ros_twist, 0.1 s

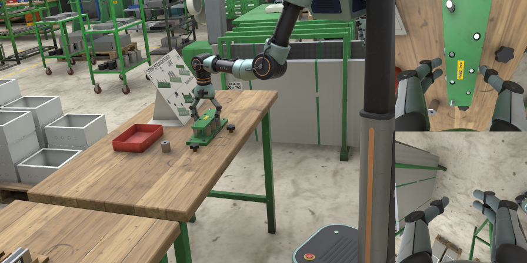R 345 -761 175, 15 -30 -94, -71 63 -32, 45, tips 0 -31 146, 12 30 147, -12 30 147. L 501 317 70, 3 2 -100, -92 -38 -4, 71, tips 0 45 146, 12 -44 147, -12 -44 147. Base. Camera -791 1574 722, 68 -63 -37, -71 -70 -11

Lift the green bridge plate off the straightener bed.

right_twist: {linear: {x: 0.000, y: 0.000, z: 0.000}, angular: {x: 0.00, y: 0.00, z: 0.00}}
right_gripper: {position: 0.045}
right_thumb: {thumb_x: 0.000, thumb_y: 0.000, thumb_z: 0.000}
right_index: {index_x: 0.000, index_y: 0.000, index_z: 0.000}
right_middle: {middle_x: 0.000, middle_y: 0.000, middle_z: 0.000}
left_twist: {linear: {x: 0.000, y: 0.000, z: 0.000}, angular: {x: 0.00, y: 0.00, z: 0.00}}
left_gripper: {position: 0.070}
left_thumb: {thumb_x: 0.000, thumb_y: -0.025, thumb_z: 0.000}
left_index: {index_x: 0.000, index_y: 0.027, index_z: 0.000}
left_middle: {middle_x: 0.000, middle_y: 0.027, middle_z: 0.000}
cmd_vel: {linear: {x: 0.000, y: 0.000}, angular: {z: 0.00}}
